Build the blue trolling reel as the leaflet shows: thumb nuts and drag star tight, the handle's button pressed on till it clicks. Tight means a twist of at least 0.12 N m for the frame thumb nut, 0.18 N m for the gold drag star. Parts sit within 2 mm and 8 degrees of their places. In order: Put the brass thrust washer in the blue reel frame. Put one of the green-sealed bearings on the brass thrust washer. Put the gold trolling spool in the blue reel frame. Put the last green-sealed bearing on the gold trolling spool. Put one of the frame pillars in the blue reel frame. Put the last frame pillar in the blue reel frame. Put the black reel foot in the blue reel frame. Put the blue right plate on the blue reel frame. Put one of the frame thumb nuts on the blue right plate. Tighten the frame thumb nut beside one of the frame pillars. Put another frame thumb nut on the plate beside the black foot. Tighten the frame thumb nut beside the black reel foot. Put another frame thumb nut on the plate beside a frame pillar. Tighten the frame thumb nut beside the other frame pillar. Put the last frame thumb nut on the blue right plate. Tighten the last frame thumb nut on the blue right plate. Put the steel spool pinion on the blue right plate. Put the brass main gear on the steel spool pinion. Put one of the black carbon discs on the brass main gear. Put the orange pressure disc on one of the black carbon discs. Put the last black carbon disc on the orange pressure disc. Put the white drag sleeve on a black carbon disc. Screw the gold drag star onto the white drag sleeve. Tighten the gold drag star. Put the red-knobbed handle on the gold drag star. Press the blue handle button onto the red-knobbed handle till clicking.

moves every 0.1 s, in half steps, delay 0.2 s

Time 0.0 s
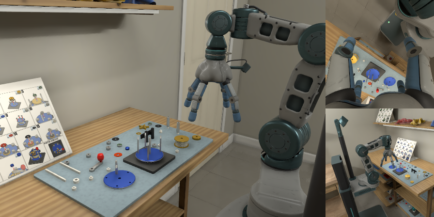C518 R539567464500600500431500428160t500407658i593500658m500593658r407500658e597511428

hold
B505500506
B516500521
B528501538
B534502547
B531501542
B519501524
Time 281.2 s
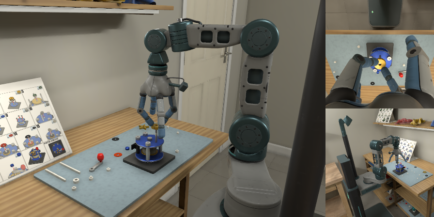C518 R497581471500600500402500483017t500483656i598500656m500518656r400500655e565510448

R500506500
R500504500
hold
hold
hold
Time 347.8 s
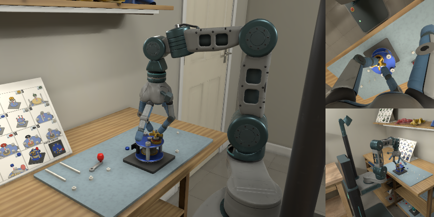C518 R496587470500600500404500528018t500482657i624500638m500518658r376500638e564510448

R506500502500388500500
R503500502500388500500
R503500502500388500500
R503500502501386498500
R502498504503386500500
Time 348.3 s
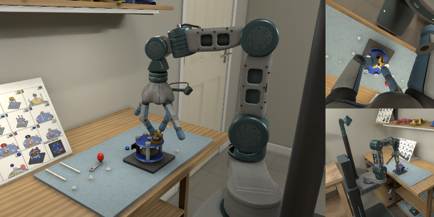C518 R497587470500600499427499432018t500482657i624500638m500518658r376500638e565510448

R499500504502386501500
R501500506500394500500t500501500m500498499
R500506503500434500500t500504498i499500501m500493497r502500502
R500512500500482500500t500501500i501500500m500499500r500500501
R500512497500542500500t500503499i499500501m500495498r501500501
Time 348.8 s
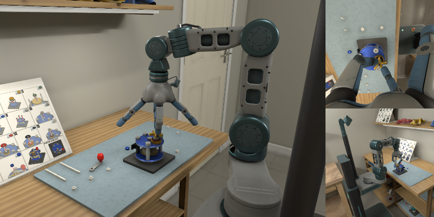C518 R498587472500600500519500402015t500483657i624500638m500516657r376500638e565510448

R500506497500590500500t500505498i496500504m500492496r504500503
R498500496502612501500t500505498i493500506m500492496r507500506
R498500496500616500500t500503499i493500506m500494498
R495500496500618500500i493500505m500495498r507500505e499502504
R494500498500618500500i493500505m500497499r507500505
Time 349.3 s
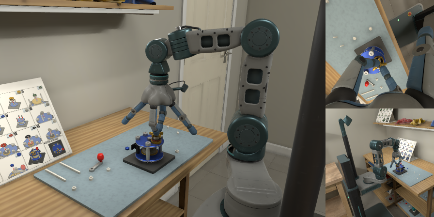C518 R498588471500600500459500409007t500487656i620500642m500513656r381500642e565510447

R496500499500616500500t500499500i493500505m500499499r507500505
R494502501500614500500i493500505m500500499r507500504
R494502501500616500500i497500502m500501500r502500501
R496500502499616502500t500499501i502500499r498500499
R495500504499616502500t500501500i502500498m500497499r497500498
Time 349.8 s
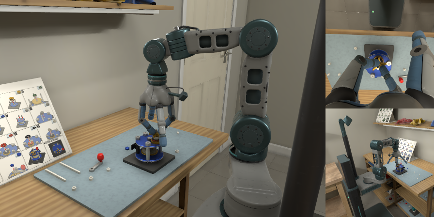C518 R496588470500600501401501490007t500486656i610500649m500512655r391500649e564510448

R496500505500616500500t500503499i498500501m500495498r503500502
R496502505500614500500t500502499i495500503r506500504
R499502504500614500500i493500504m500497498r507500504
R499502504500614500500t500500499i496500502m500499500r504500502
R499502504500616500500t500499500i501500500r499500500e501502506
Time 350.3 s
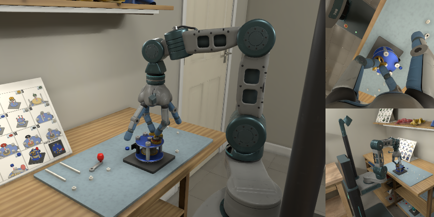C518 R495588470500600500442500581006t500487656i608500650m500512655r392500650e563510448

R502500504500614500500i504500498m500499500r496500498
R502500504500614503500t500501500i503500498m500497499r497500498
R502502504500614500500i499500500r499500499
R503502502500614500500i498500501m500497499r501500500
R505502504500614500500m500498499
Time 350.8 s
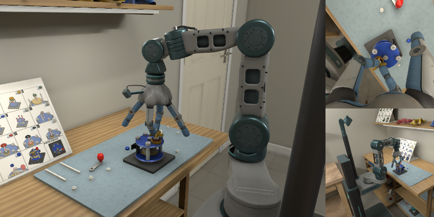C518 R495588472500600500542500591007t500486656i609500650m500512656r392500650e562510448

R504500501500614500500t500500501i501500500m500499499r499500500
R504502501500614500500t500499501i503500498m500501500r497500498
R506502499500608500500i505500497r496500497
R501502498500568500500i506500496m500501501r495500496
R501502498500526500500i506500496m500502501r494500496
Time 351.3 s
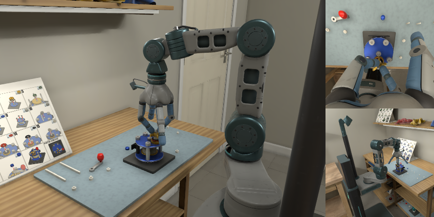C518 R497588473500600500600500501007t500486656i609500649m500513656r390500649e563510448

Rt500498501i506500496r494500496
Ri505500496r495500496
R498500499i505500496r496500497
Rr496500497
Ri503500497
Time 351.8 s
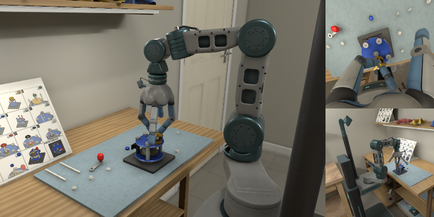C518 R497589472500600500599500489010t500485657i617500644m500514656r383500644e563510447

Rr498500498
hold
R500498500500498500500
R500490500500494500500i499500501r500500501
R498488499500468500500t500498500m500502500
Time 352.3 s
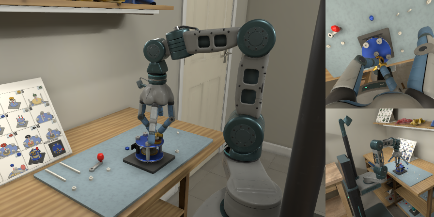C518 R497588472500600500599500489011t500484657i620500641m500514656r380500641e563510447

R496492499500426500500i501500500r499500499
R496498499500398500500i503500498m500503501r498500498
R496500499500388500500i503500497
R497500498500386500500i503500498r498500498
R495500496500384500500r498500498
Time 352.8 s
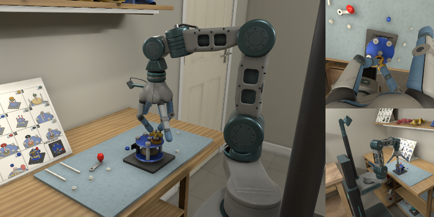C518 R496587472500600500590500544015t500483657i622500640m500516657r378500640e563510447

R498500496500386500500m500501500
R498500496500386500500i501500499
R501500496500386500500
R501500496500386500500
R501500496500386500500
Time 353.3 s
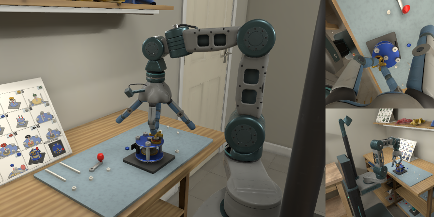C518 R495587471500600500496500600016t500482657i624500638m500518657r376500638e563510448

R501500496501386498500
R502500497501386498500
R505500496500386500500
R505500496500386500500
R504500498501386498500
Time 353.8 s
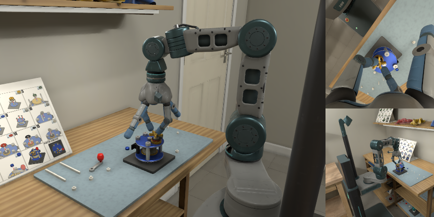C518 R496587470500600500417500555017t500482657i624500638m500518657r376500638e563510448

R503500500501386498500
R504500501500386500500
R506500502500386500500
R505500504501386498500
R502500504501386498500
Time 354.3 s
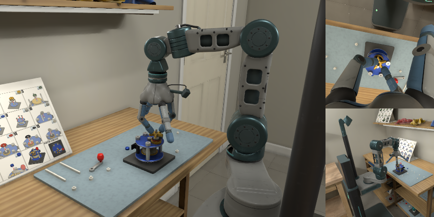C518 R497587470500600500410500456017t500482657i624500638m500518657r376500638e564510447

R502500504500388500500
R502500504500388500500
R502500504500386500500
R500504503500410500500t500502499m500497499
R500510503502456501500t500505497i498500502m500492496r504500503
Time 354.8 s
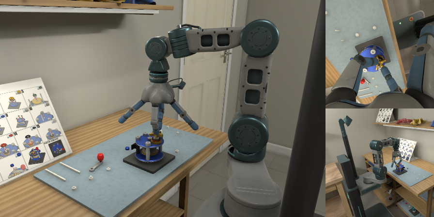C518 R498587471500600500493500400017t500482657i624500638m500518657r376500638e565510447

R500512500502514501500t500502499i499500500m500497498r501500500
R500506497500570500500t500504498i498500502m500492496r504500503
R498502496500604500500t500507497i495500504m500488494r504500504
R496500495500616500500t500510495i493500506m500483491r505500504
R495500496500618500500i493500506m500485492r507500505e501500506
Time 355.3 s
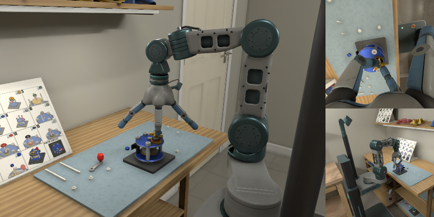C518 R498589471500600500481500402006t500487655i622500640m500513655r380500641e565510447

R494500498500618500500t500508496i493500505m500487492r507500505
R494500498500616500500t500507496i493500505m500488493r507500505
R493500500500616500500t500505497i493500505m500489494r507500505
R494500501500616503500i493500505m500490495r507500505
R494500501500618503500t500505498i493500505m500491495r507500504
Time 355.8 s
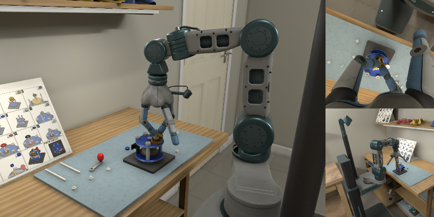C518 R497589470501600500405501468006t500487655i611500648m500512655r389500648e564510448

R493500502499618502500i496500503r507500504
R495500504500618500500i499500500r508500504
R495502504500616500500t500504498i503500498r507500504
R496502505500616500500m500493496r506500503
R499502504499616502500t500503498
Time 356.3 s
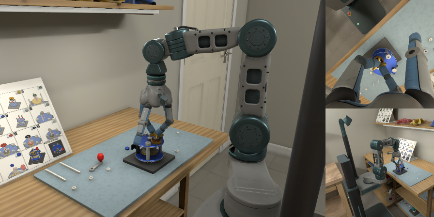C518 R496589470500600501419500559006t500487655i606500652m500512655r398500653e563510448

R499502504500616500500m500494497
R499502504500614500500
R500502503500614500500t500504498m500493496
R502500504502614501500t500505498m500491495e504502505
R502500504500616500500
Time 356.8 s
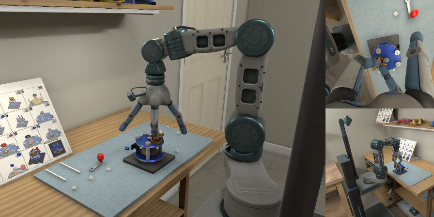C518 R495589471500600500512500599006t500487655i608500651m500512655r403500656e562510448

R503500502499616502500
R503502502499616502500
R504502501502614501500t500504498m500491496
R503502500500614500500
R503502500500590500500t500503498m500493496
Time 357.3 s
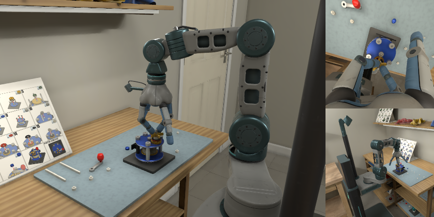C518 R496589472500600500592500539006t500487655i609500651m500512655r403500656e563510448

R501502498500546500500
Rt500503499m500494497
Rm500493497
Rt500504498m500492495
Rm500492496
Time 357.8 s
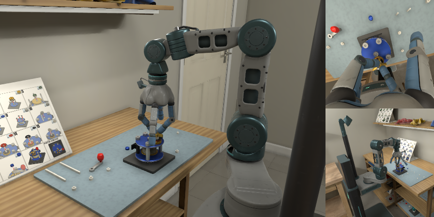C518 R497589473500600500599500488006t500487655i609500651m500512655r403500656e563510448

Rt500503498m500493496
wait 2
R498494499500494500500t500503499i502500498m500494497r497500499
R498488499500484500500t500500501i506500496m500499499r488500494
R496488499500448500500t500496502i509500493m500504502r483500490
R496494499500410500500t500494502i510500492m500507503r482500488
R496500499500390500500t500495502i508500494r486500490
R497500498500386500500i506500495r488500491
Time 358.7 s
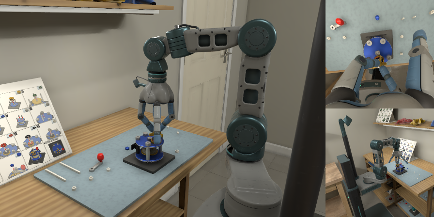C518 R496587472500600500599500514008t500486656i615500646m500513655r391500650e563510448

R497500498500386500500i505500495r492500493
R495500496500386500500
R498500496500386500500
R499500494500388500500
R499500494500388500500
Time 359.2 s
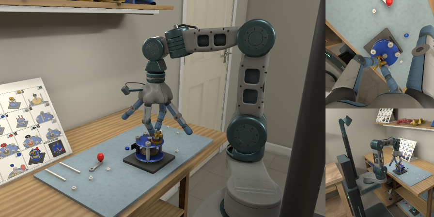C518 R495587472500600500538500592017t500482658i623500639m500518657r376500638e563510448

R501500496500386500500
R502500497501386498500
R502500497501388498500
R502500497500388500500
R504500495500386500500
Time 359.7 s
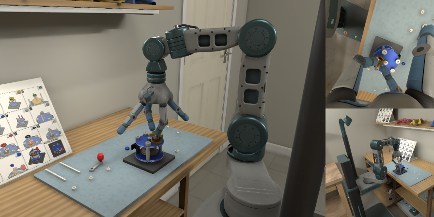C518 R495587471500600500440500580017t500482658i624500639m500518657r376500638e563510448

R505500496500386500500
R504500498501388498500
R504500501501388498500
R504500501501386498500
R505500504500386500500
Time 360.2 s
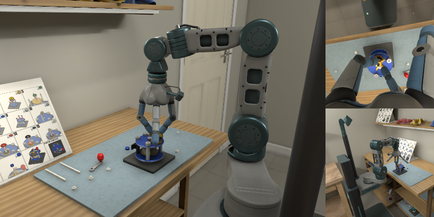C518 R496587470500600500401500490017t500482658i624500639m500518657r376500638e564510448

R505500504500388500500
R504500505500388500500
R502500504501386498500
R500500503501386498500
R500500503500394500500t500501500
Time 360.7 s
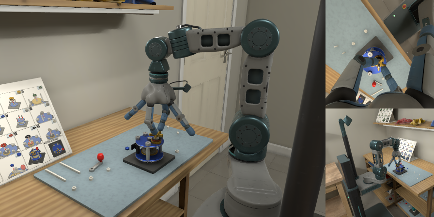C518 R498587471500600500459500409017t500482658i624500639m500518657r376500638e565510448

R500506503500434500500t500504498i499500500m500495498r501500501
R499512502502484501500t500501500i500500499m500501500r500500499
R500510497502542501500t500504498i499500501m500494498r501500501
R498504496500588500500t500506497i496500504m500490495r504500504
R498502496500612500500t500506497i495500505m500491496r507500506
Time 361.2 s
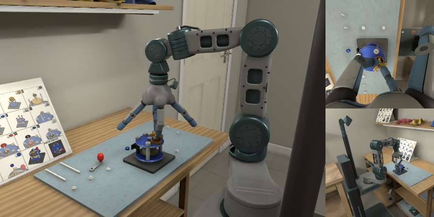C518 R498589471500600500513500401013t500484657i623500639m500516656r377500639e564510448

R498502496500616500500t500502499i493500506m500496498
R495500496500614500500m500496498r506500504
R494500498500614500500t500502499i496500503m500495498r507500505e500502507
R494500498500614500500t500503499i495500504m500494497r507500505
R496502499500614503500t500504498i494500504m500493497r507500505
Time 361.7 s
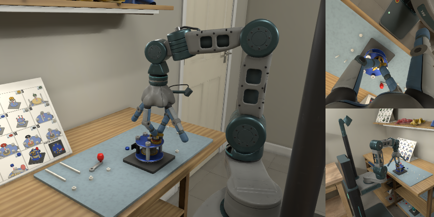C518 R497589470501600500424501435007t500487655i617500645m500513655r384500645e564510447

R494502501499614502500i493500505r507500505
R496502502499614502500m500495497r507500504
R496502502500614500500t500503499i494500504r507500504
R496502502500614500500m500496498
R496502505500614500500r506500503
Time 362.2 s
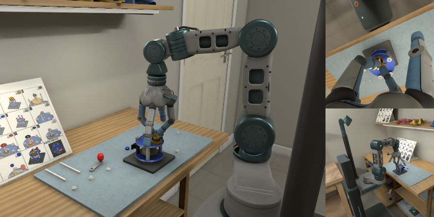C518 R496589470500600500406500533006t500487655i609500650m500512655r394500652e564510448

R496502505499614502500
R499502504500614500500r505500502
R499502504500614500500t500502499m500496498
R501502506500614500500t500501499m500497498r501500500
R502502504500614500500i500500499m500497499r499500499
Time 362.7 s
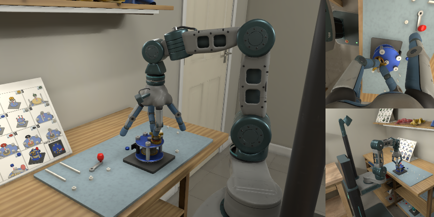C518 R495589471500600500481500598006t500487655i605500652m500513655r402500655e562510448

R502502504500614500500t500501500i501500499m500498499r497500499
R503502502500614500500t500502499i500500499m500496498
R503502502500614500500t500503499i496500502m500495497r499500500
R504502501500614500500t500502499i494500503r502500501
R504502501502614501500i493500504m500495498
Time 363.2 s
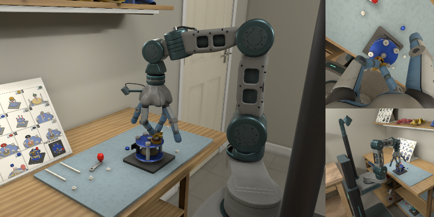C518 R495589472500600500575500566006t500488655i605500652m500513655r400500655e562510448

R506502499502606501500
R503502500500568500500t500502499m500494497e506502505
R501502498500526500500
hold
R498502499
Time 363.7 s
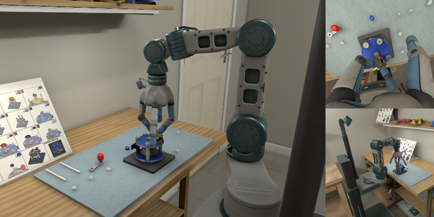C518 R497589473500600500599500489006t500487655i598500656m500513655r402500655e563510448

hold
hold
R498494499498494499500t500502499i502500499m500496498r498500499
R498488499498484499500t500499500i512500493m500499500r488500493
R496490499500448500500t500496502i515500491m500504502r481500489
R496496499500410500500t500494502i520500486m500507503r483500489
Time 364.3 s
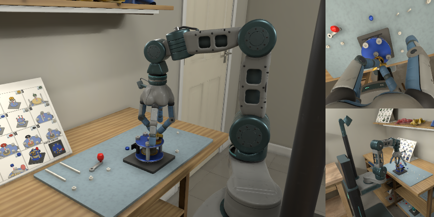C518 R497589473500600500599500490006t500487655i598500656m500512655r402500655e563510448

R494500498500390500500i514500490r486500490
R495500496500386500500t500498501i512500491r490500492
R498498496500386500500
R498500496500386500500i505500496
R498500496500386500500i502500498r498500498
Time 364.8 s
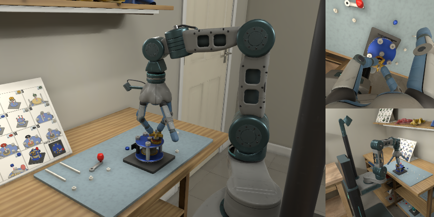C518 R495587472500600500579500561016t500482657i620500642m500517657r380500642e563510448

R498500496500386500500
R501500496500388500500
R501500496500388500500
R502500497500388500500
R502500497501388498500
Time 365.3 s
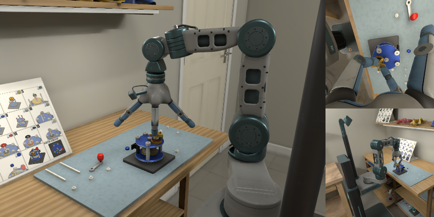C518 R495587471500600500487500599017t500482658i624500638m500518657r376500638e563510448

R502500497501386498500
R502500497501386498500
R504500498500388500500
R506500499500388500500
R504500501500386500500
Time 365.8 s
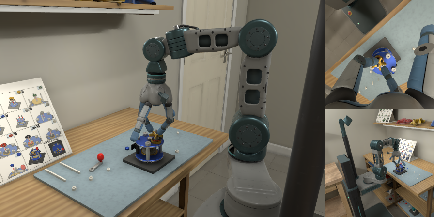C518 R496587470500600500408500539017t500482658i624500638m500518657r376500638e564510448

R504500501501386498500
R503500502501388498500
R503500502500388500500
R503500502500386500500
R502500504500386500500
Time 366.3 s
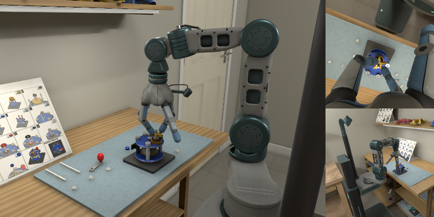C518 R497587470500600500426500433017t500482658i624500638m500518657r376500638e565510448

R502500504501388498500
R501500506501396498500t500501500m500499500
R500506503502432501500t500504498i498500502m500495498r501500501
R500512500502482501500t500501500i500500501m500499500r500500499
R500510497500544500500t500504499i499500501m500495498r501500500
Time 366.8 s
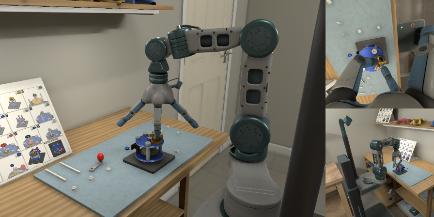C518 R498587471500600500508500400017t500482658i624500638m500518657r376500638e564510448

R498504496500590500500t500505498i495500504m500492496r504500503
R498502496500610500500t500504498i493500506m500494497r506500505
R498502496500616500500i493500506r505500504
R495502496500616500500i493500505r506500505
R495502496500616500500i493500505r506500505
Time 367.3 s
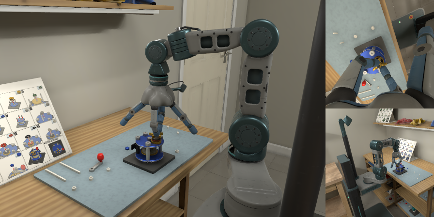C518 R498589471500600500467500405008t500487656i620500642m500514656r380500641e565510448

R494502498500616500500i494500505r506500504e500502507
R494502498499616502500i493500505r507500505
R496502499499614502500r507500505
R493502502499614502500t500502499i499500500m500496498
R495502504500614500500i499500500m500495498r507500504
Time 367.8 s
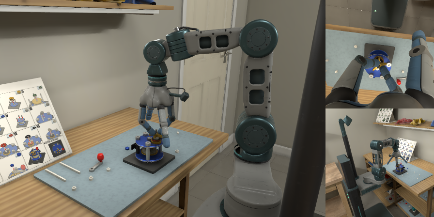C518 R497589470500600501402500482007t500487656i611500649m500513655r388500647e564510448

R496502502500614500500t500503499i497500501r507500504
R496502505500614500500i494500504
R498502503499614502500i492500504r506500503
R499502504499614502500m500496498
R499502504500614500500t500502499i498500501m500497498r502500501
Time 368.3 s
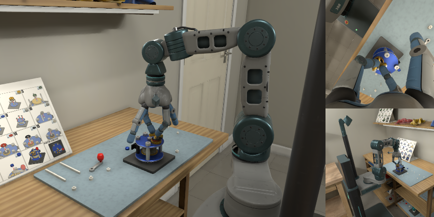C518 R495589470500600500434500576006t500487656i605500652m500512655r397500653e563510448

R499502504500614500500t500501500m500498499r499500499
R501502506500614500500i503500498r496500498
R502502504500614500500i504500498r495500497
R503502502500614500500i505500497r495500497
R505504504500614500500t500499500i505500497m500499500r495500497
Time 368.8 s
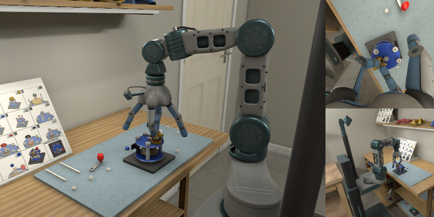C518 R495589472500600500532500595006t500487656i601500654m500513655r399500654e562510448

R506504502500614500500i505500497r495500497
R504502501500614500500i505500497m500500501r494500497
R506502499500608500500i505500497r495500497
R504504498500568500500i503500498m500499499
R501504498500526500500i501500499m500499499r499500500
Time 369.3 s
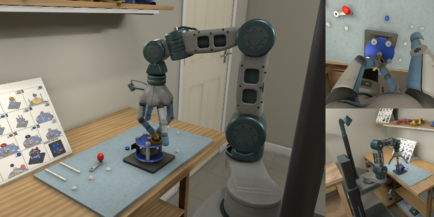C518 R496589473500600500598500520007t500487656i608500650m500513656r392500650e563510448

Ri501500500
Rt500501500r499500500
Rt500502500i498500501m500496499r499500499
Rt500502499i499500500m500496498
Rt500502499
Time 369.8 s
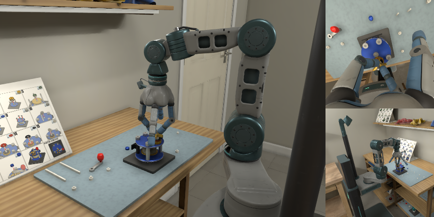C518 R497589473500600500599500488007t500487656i612500648m500513655r388500648e563510447

Rt500501500i496500503m500497499
Rm500498499r499500499
R500498497500496500500t500500501i497500502m500499500r498500498
R500492497500492500500t500498501i506500495m500501501r494500495
R498490499500468500500t500495501i513500490m500504502r491500492
